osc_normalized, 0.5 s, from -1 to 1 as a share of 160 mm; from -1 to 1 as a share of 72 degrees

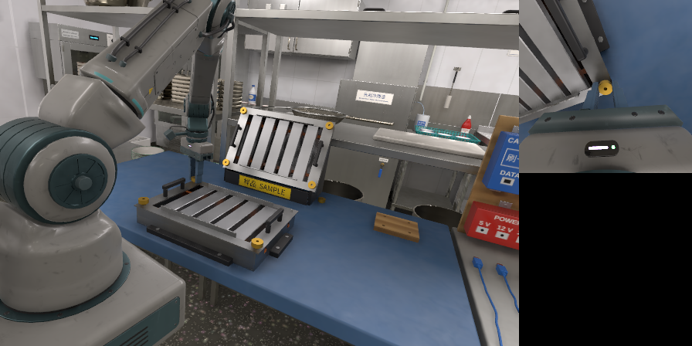R 532 248 884, 0 0 -100, 16 99 0, 23. Base. Camera -78 -400 1221, 79 53 -32, 58 -81 11

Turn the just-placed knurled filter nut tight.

[0.000, 0.000, 0.000, 0.002, 0.000, -0.773, 0.99, 0.000, 0.000, 0.000]
